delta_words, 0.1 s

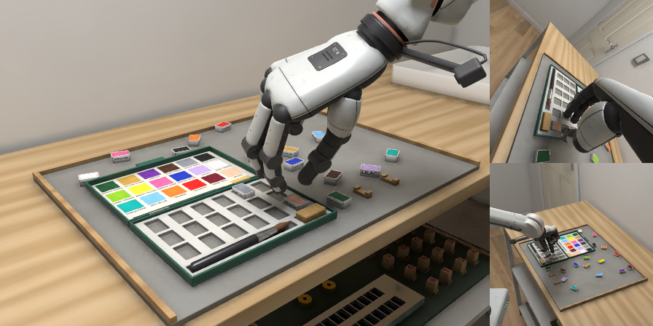R 62 278 586, -15 96 25, -95 -7 -29, 20, tips 21 46 176, 34 88 178, 9 87 178, -14 59 91, -31 55 83. Base. Camera 339, 0 41 91, 100 1 0

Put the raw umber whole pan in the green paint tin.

R right 1 up 2 away 1 cw 1 open 6t500496501i500503500m500504500r500499502l500500501
